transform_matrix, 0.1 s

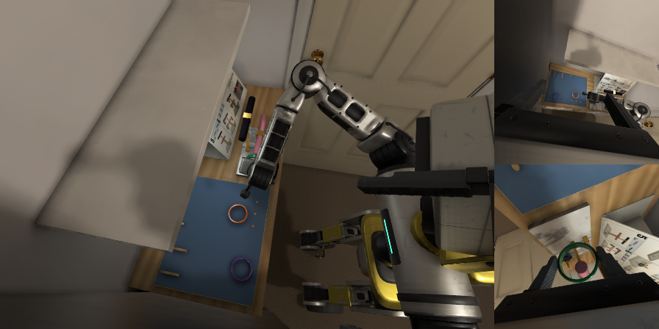R 414 -289 137, 8 -63 -77, 97 -13 20, 72. L 317 91 680, 69 -27 -67, -21 -96 16, 110. Base. Camera 413 122 887, 3 -47 -88, -100 -5 -1
right matrix: 0.233 0.970 0.076 0.414 0.765 -0.134 -0.630 -0.289 -0.601 0.205 -0.773 0.137; gripper: 0.072
left matrix: 0.689 -0.214 0.692 0.317 -0.031 -0.963 -0.267 0.091 0.724 0.163 -0.671 0.680; gripper: 0.110
base: 0.000 0.000 0.000

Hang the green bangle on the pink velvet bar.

right matrix: 0.235 0.969 0.076 0.413 0.765 -0.136 -0.629 -0.297 -0.599 0.206 -0.774 0.137; gripper: 0.067
